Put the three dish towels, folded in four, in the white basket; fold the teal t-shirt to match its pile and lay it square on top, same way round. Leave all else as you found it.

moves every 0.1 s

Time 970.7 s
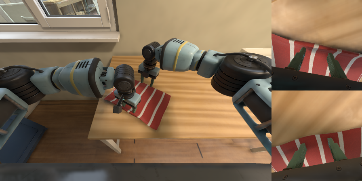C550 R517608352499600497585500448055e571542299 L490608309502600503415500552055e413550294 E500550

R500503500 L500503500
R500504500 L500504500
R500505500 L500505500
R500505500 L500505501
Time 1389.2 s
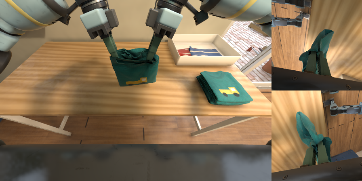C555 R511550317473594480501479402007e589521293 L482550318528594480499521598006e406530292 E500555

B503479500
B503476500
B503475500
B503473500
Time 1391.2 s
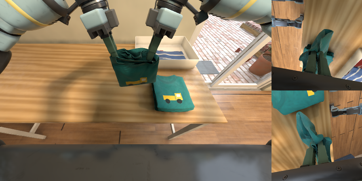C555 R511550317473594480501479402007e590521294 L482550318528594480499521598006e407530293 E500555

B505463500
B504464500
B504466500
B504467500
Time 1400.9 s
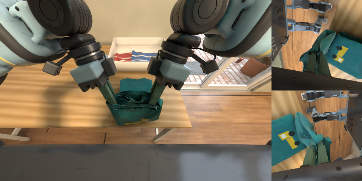C555 R512564282474588461503461408007e601530291 L483563283529588463497540592006e396540288 E500555

R501506514498501500500 L501506514497501500500
R501506514497501500500 L501506515497501501500
R501506514497501500500 L501506515497500500500
R501506514497500500500 L501506514497500500500
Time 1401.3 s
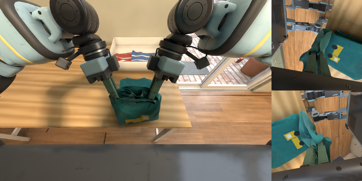C555 R512566288473587458502457410007e600533291 L483566289529586459498544590006e398543289 E500555

R501507513497500500500 L501506513498501500500
R501507513497501500500 L501507514498501500500
R501508513498501500500 L501508514497500500500
R500508513498501500500 L501508513497500500500
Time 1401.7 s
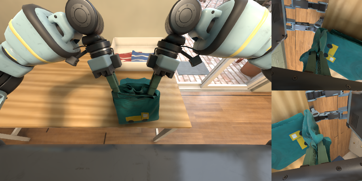C555 R513570294473585455501453412007e599536292 L483569295528585455499547588006e400545290 E500555

R500508513497500500500 L501508513497501500500
R501508513497500500500 L501508513497501500500
R501509513497501500500e496502502 L501508513497501500500
R501509512497501500500 L501508513497500500500
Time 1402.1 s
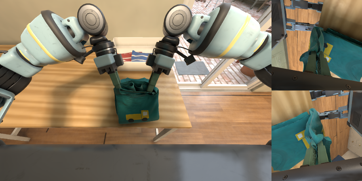C555 R513573300472583451500449414007e597538293 L484573301528582450500551586006e403547291 E500555

R501508512497501500500 L501509513497500500500
R501509511497500500500 L501510513497501501500
R501510511497500500500 L501510512497501501500e508501503
R501511511497501500500 L501510512497500500500
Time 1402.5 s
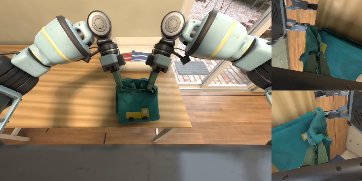C555 R513577305472580447500445417007e594540294 L484577306527580446500556583006e407549293 E500555

R501510511497501500500 L501509511497500500500
R501509510497501500500 L501509510497501500500
R501508509 L500508509
R500506507499500500500 L500507507499500500500
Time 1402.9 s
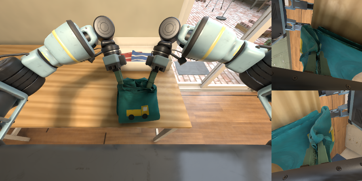C555 R513581309471578445499442419007e592543295 L484580310527578444501558581006e410551294 E500555

R500503504 L500503504499500500500
hold
hold
L500500500
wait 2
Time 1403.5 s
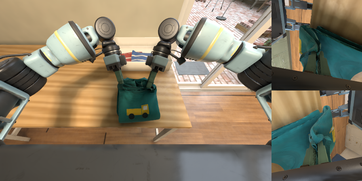C555 R513581309471578444499442419007e591544295 L484581311527578443501559581006e411551294 E500555

R500501502499500500500 L500501503499500500500
R500503504498501500500 L500503505499501500500
R499504505498501500500 L500504506498501500500
R499505506498501500500 L500505507498501500500
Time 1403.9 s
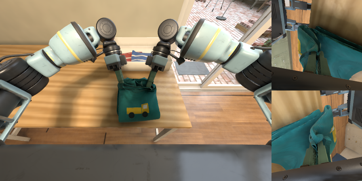C555 R513582311471577443498440420007e590545296 L484582313526577441502560580006e413552295 E500555

R499505507498502500500 L499505508498502500500e508497503
R499505507497502500500 L499505509498502501500e509494503
R499505507497502500500 L500505509498501501500e509494503
R500506507 L500506509498501500500e508495502
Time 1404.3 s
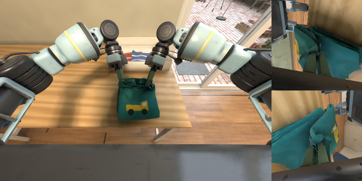C555 R513585314469575441496437422007e588546296 L484584317524575438503563578006e416550296 E500555

R500506507498501500500 L499506509498501500500
R499506508497501500500 L499505508498501500500
R500507507497501500500 L500506508498501500500
R500506507498501500500 L500505508497501500500
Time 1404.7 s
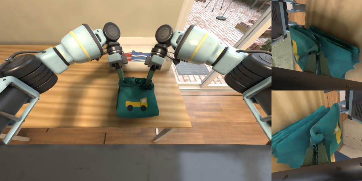C555 R513587317468572439495434425007e585548297 L483587320524573436505565576006e421550297 E500555

R500504506 L500505506
R500503505499501500500 L499504505499501501500e508497502
R499502503 L500502503e505495501
L500500502500500500500
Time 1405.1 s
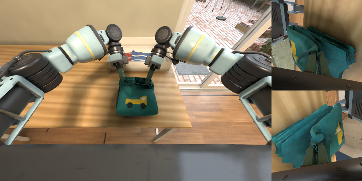C555 R512589319468571438494433426007e583549298 L483588322522572434505567574006e424549298 E500555

R500501500
hold
hold
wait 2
R500500501 L500501501
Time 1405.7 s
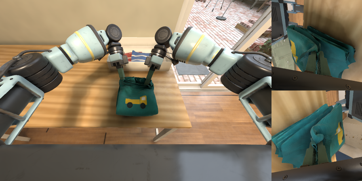C555 R512589319468571438494433426007e583549298 L483589323523572434505567574006e424549298 E500555

R500501502 L500502502
R500502503500499499500 L500502503
R500503504 L500503503
R500503504501499500500 L500503503500499500500
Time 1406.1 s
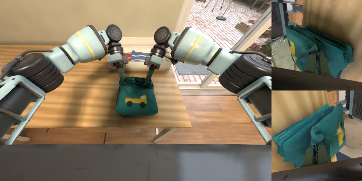C555 R512590320469572438494433426007e581549298 L483589324523572434505567574006e425550298 E500555

R500504504 L500503504
R500504505 L500503504501500500500
R500504505 L500503504501500500500
R500503503501500500500 L500503503
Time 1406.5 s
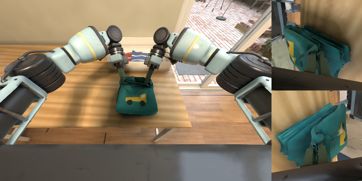C555 R512591322469572438495433425007e579550298 L483591325523572435505566575006e426550298 E500555

R500502502 L500502502
L500501501
R500501501
hold
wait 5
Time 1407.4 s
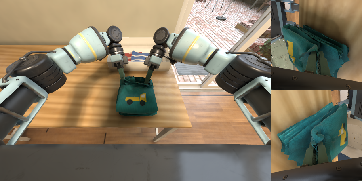C555 R512591323469572438495434425007e579550298 L483591326523572435505566575006e427550298 E500555

R500501501500500500517 L500500501500500500518
R500500502 L500499501
R500499502501500500516 L500497502501500499511
R500499502 L500498502
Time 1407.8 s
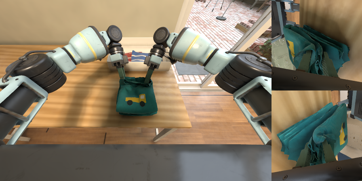C555 R512591323469572438495434425028e579550298 L483591326524573435505565575028e427550298 E500555

R500498503 L500497503
R500495506502500500500 L499495506502500500500
R501492510504500499500 L499493510504500500500
R501489513508499499500e497486502 L498490513507499500500
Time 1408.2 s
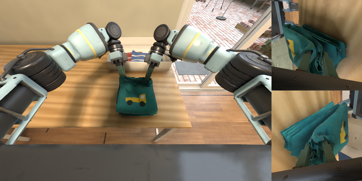C555 R513589326469575441495437423028e578548299 L483589329524575438505563578028e428548298 E500555

R502486515511499499497e501482501 L498486514510499499497
R503482514513499500500e509482498 L497483513513498498508
R505479511515499501497e514482498 L497480510515497497500
R507476506516499501500 L496477504516496497500
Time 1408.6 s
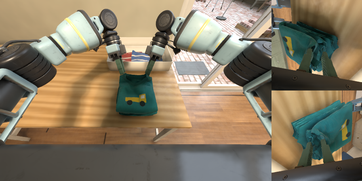C555 R514582332470585456496453412022e581540298 L482582334527584453504547588026e422542297 E500555

R507476501515499502500 L496477499515497497500
R505486499509499501500 L497486497509498498500
L499494499503499499497
R500501501500500500500 L500500501500500500500
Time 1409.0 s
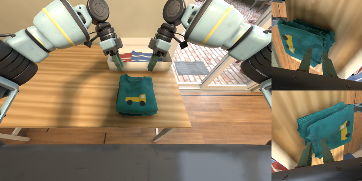C555 R516576332469590468498466406022e588536297 L480575334531589467502534594023e413539296 E500555

hold
hold
hold
hold
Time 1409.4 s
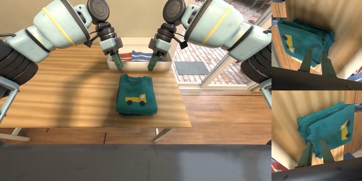C555 R516576332469590468498466406022e588536297 L480575334531589467502534594023e413539295 E500555

R500500500
hold
R500500496502500500500 L500501496501500501500
R499501490504500499500 L501502489504499501500e490497498
R499502485506501498500 L502503483506498502500e482496494
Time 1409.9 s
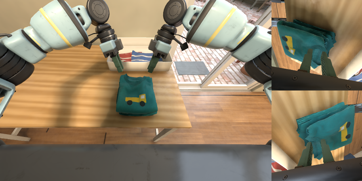C555 R516576329470591472498470405022e590536296 L481576331530591471500530595023e411539295 E500555

R499503481508501497500 L502504480509497503500
R499504479510501496497e516492493 L503505478510496504497
R498504478511501496500e514489493 L503504476510496504500
R498505478510501496500 L503505476510497503496
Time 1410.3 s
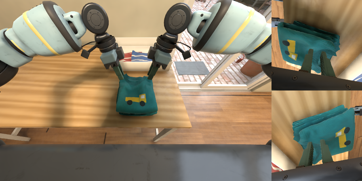C555 R515578320475596487495485401019e597533293 L482578321525596486494516599018e403537292 E500555

R498507478510501497500 L503507477510497503500
R498510481509501497500 L502510479509498503500
R498511484507501498500 L502511483508499502500
R499513487506500498497 L502513487506499501500
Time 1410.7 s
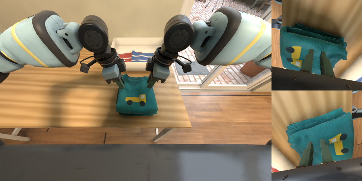C555 R515583312478598500493498400019e600532292 L484583313521598500490502600018e399536290 E500555

R499514491505500499500 L502514490504499501500
R498514494 L502514493503500501500
R498513496501500500500 L501513496
R499512498 L501511498
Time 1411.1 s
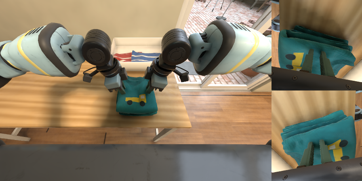C555 R514589310479598504493502400016e601535291 L484588310520598504490498599018e398539290 E500555

R499510499 L501509500500500500497
R499507500 L501507500500500500508e499500500
hold
hold
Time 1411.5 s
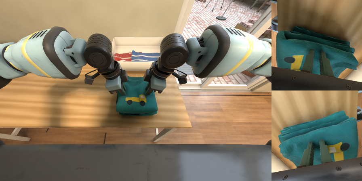C555 R514591309479598504493502400016e600536292 L484590310520598504490498599016e399539290 E500555

hold
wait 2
R500501500 L500501500
R500502500 L500502500
R500503500e500498500 L500503500
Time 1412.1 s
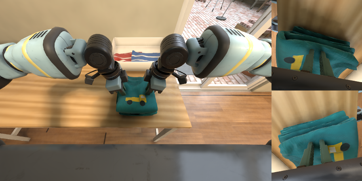C555 R514591309479598504493502400016e600536292 L484591310520598504490498599016e399539290 E500555

R500504500 L500504500
R500504500 L500504500
R500505500 L500504500
R500505500 L500505501
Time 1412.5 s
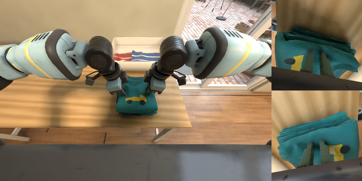C555 R514593309479598504493502400016e600536292 L484592310520598504490498599016e399540290 E500555

R500500500 L500500500
hold
hold
hold
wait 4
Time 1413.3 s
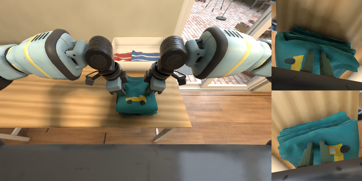C555 R514592309479598504493502400016e600536292 L484592310520598504490498599016e399540290 E500555

R500501500500500499510 L500501500500500500510
R500501501 L500501502
R500501504500500500519 L500501504500500500512
R500500505 L500501505
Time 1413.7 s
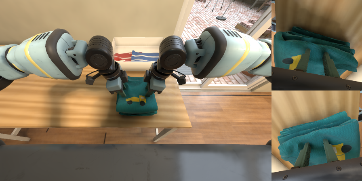C555 R514592310480598504493502400036e600536292 L484592311520598504490498599036e399540290 E500555

R500500506500501500511 L500501505500500500511
R500501506 L500501506
R501501506500500500511 L500501506500500499512
R501501506 L499501506
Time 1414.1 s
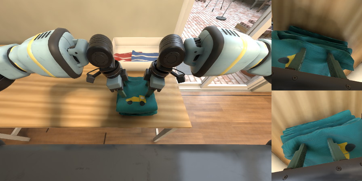C555 R514592313480598504492502400058e600536292 L484592313521598504490498599058e399541290 E500555

R500501506500500500511 L499501506500500500511
R500501506 L500501507
R500501506500500500511 L500501506500500500511
R501500507 L499501506
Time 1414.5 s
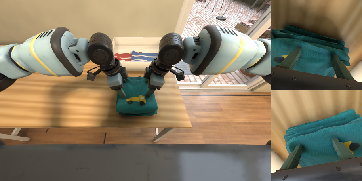C555 R514592315480598504492502400080e599537292 L484592316521598504490498599080e399541290 E500555

R500501506500500500510 L500501506500500500510
R500501506 L500500507
R501501506500500500511 L500501506500500500510
R501501506 L500501506
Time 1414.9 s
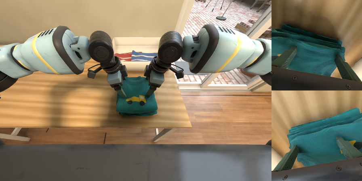C555 R514592318479598503492502400100e599537293 L484592319521598503490499599100e400541290 E500555

R500501505500500500510 L500501505500500500511
R500500506 L500500506
R500501506 L500501506
R500501505 L500501505
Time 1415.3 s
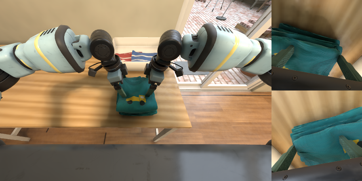C555 R514593320479598503493501400110e598537293 L483592321521598503490499599110e401541291 E500555

hold
hold
L500500501
hold
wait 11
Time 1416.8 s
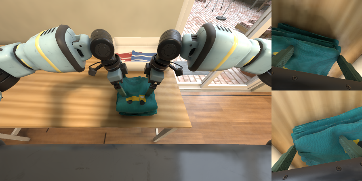C555 R514593321479598503492501400110e598537293 L483592321521598503490499599110e401541291 E500555

R501497500 L499497501
R502493500 L498493500
R502490500 L498490500
R502488500 L498488500
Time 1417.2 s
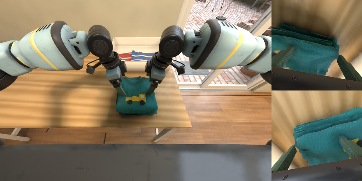C555 R515589320479598503492502400110e598536292 L483589321521598503490499599110e400540290 E500555

R504486500 L496487499
R506485499 L494486499
R510484498500499501500 L490483499501501499500
R513482498500498502500 L487482498501501498500
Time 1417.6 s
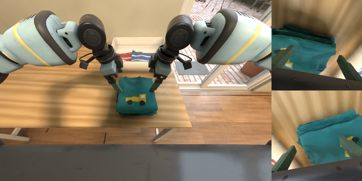C555 R519582320478598503493502400110e601534291 L479582321522597504491498600110e398537289 E500555

R515481497500498503500 L485482496500502498500
R516482497500498503500 L484482496500502498500
R517482497500498502500e516492489 L484482497500502498500
R516483497500498502500 L485483497500502498500
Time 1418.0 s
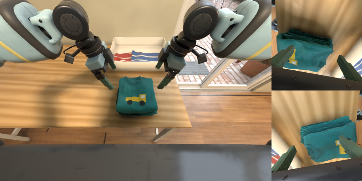C555 R525576319475597503496502400110e608531287 L473575319525597504493498600110e391535285 E500555

R513485498500498502500 L486486498500501498500
R511489498 L489489498
R507494499 L494493499500501499500
R502498500500500501500
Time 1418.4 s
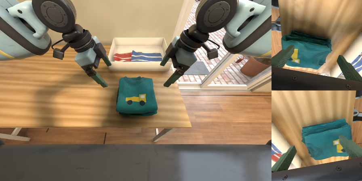C555 R529571318473596502498501400110e612530284 L469570318527596504495498600110e387534282 E500555

hold
hold
R504497495500500499500 L496498495
R508494489 L491495490499500501500
